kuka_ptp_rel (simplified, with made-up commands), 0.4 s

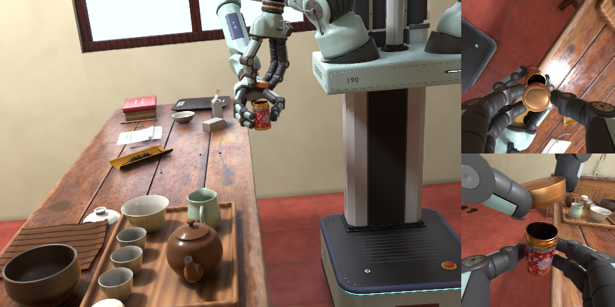R joints -37 -62 -122 144 64 20 -106, 305 -451 119, 91 14 -38, 15 -99 0, 38, tips 0 -29 176, 15 31 178, -15 32 178. L joints -91 73 -41 73 27 64 157, 300 -446 222, 5 -24 -97, 64 -74 21, 36, tips 0 29 176, 15 -29 178, -15 -29 178. Torso joints 532. Camera 1663 -469 507, -94 -5 -34, -2 100 -9

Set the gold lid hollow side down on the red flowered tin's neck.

R: GRIP(23.2)
L: PTP_REL {A1 0.98, A2 1.68, A3 0.89, A4 0.23, A5 1.65, A6 -2.42, A7 -0.45}
L: GRIP(20.8)
